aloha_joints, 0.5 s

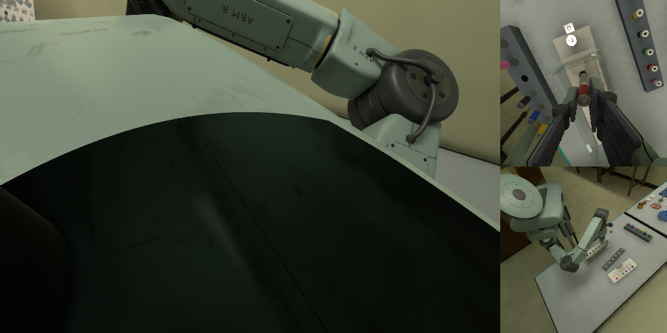R joints -31 110 -67 100 -65 108 39, 264 447 186, 0 0 -100, 98 17 0, 14. Torso joints 611. Base. Head 60 49. Camera 195 67 477, 33 57 -76, 87 -50 0
[-0.540, 1.921, -1.163, 1.737, -1.141, 1.886, 0.673, 0.12, 0.611, 0.000, 0.000, 0.000, 1.047, 0.856]

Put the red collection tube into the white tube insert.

[-0.519, 1.852, -1.227, 1.828, -1.195, 1.809, 0.689, 0.10, 0.611, 0.000, 0.000, 0.000, 1.046, 0.856]
